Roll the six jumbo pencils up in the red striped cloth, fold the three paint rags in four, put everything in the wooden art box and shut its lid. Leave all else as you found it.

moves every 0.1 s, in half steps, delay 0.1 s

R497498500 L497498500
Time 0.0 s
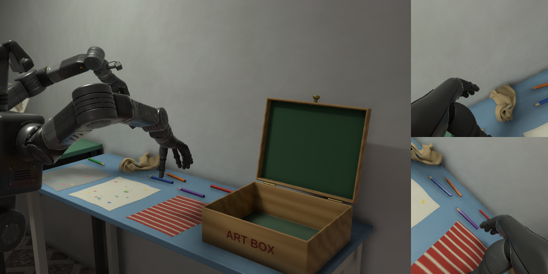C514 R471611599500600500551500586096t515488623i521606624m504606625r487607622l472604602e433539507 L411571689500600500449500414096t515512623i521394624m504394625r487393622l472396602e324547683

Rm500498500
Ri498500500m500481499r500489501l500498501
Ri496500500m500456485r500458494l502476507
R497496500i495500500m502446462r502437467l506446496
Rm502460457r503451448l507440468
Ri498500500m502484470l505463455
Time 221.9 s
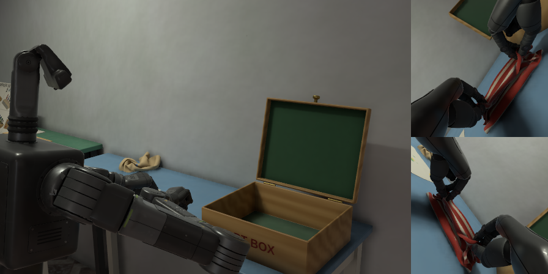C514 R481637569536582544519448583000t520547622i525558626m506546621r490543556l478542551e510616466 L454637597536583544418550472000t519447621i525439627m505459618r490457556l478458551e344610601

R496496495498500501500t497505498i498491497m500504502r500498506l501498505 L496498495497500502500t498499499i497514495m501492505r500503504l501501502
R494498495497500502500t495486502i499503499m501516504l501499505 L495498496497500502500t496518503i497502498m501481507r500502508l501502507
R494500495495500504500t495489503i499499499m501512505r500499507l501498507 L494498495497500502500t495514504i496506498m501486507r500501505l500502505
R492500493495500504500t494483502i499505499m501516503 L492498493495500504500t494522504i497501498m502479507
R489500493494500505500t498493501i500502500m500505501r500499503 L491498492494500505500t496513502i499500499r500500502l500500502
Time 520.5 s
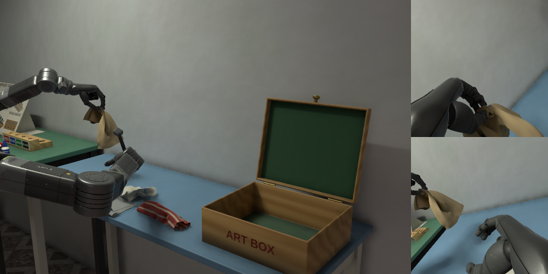C514 R417611626425537554558498582053t515513624i524581625m507581625r490540566l479539559e430595503 L393569673541588524424547455001t517459622i524442625m506443625r490457556l478459551e282567663

R496498521510506513500t500499500 L484452482500502500500
R496498521510504513500 L482452481500502500500
R496498521510506513500 L484452479
R495498519509506511500 L485456484500502500500e496472495
R495498516507504509500i500501500m500501500 L486460485500502500500
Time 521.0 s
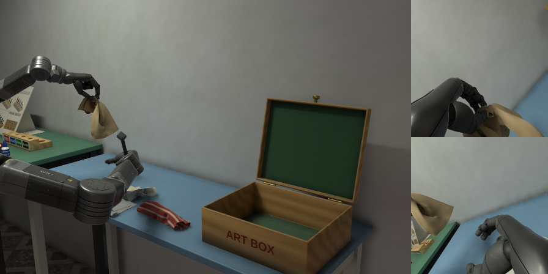C514 R417611632424524560562499579054t515512624i524581625m507581625r490540566l479539559e428602507 L390557669541588523423547456001t517459622i524442625m506443625r490457556l478459551e282561663

R496498511506502508500 L489470489500502500500
R496498508504502505500 L491478492
R498498504502502503500
R498498501 L496494498
hold
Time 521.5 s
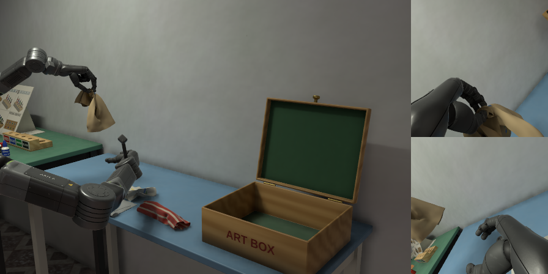C514 R416611635424517562563499577055t515512624i524582625m507582625r490540566l479539559e427605508 L388552667541588523423547457001t517459622i524442625m506444625r490457556l478459551e281558662

hold
hold
hold
hold
hold
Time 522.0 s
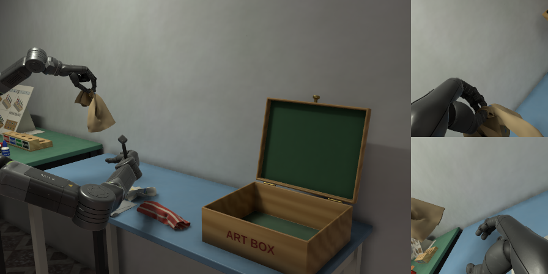C514 R416611635424517563564499577055t515512624i524582625m507582625r490540566l479539559e427605508 L388552667541588523423547457001t517459622i524442625m506444625r490457556l478459551e281558662

hold
hold
hold
hold
hold
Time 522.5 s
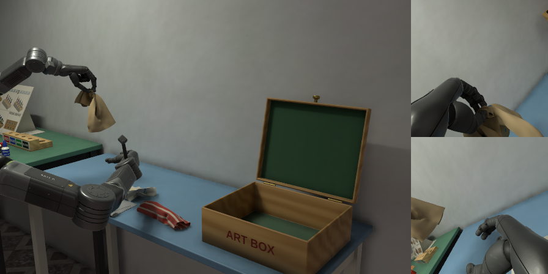C514 R416611635424517563564499577055t515512624i524582625m507582625r490540566l479539559e427605508 L388552667541588523423547457001t517459622i524442625m506444625r490457556l478459551e281558662

hold
R498490497502500503500 L499492496
R498482494506500508500t500501500i500499500m500499500 L502488493
R497474490511500514500 L506482488
R496468488515500519500 L508480484
R496466485516500521500 L509478483
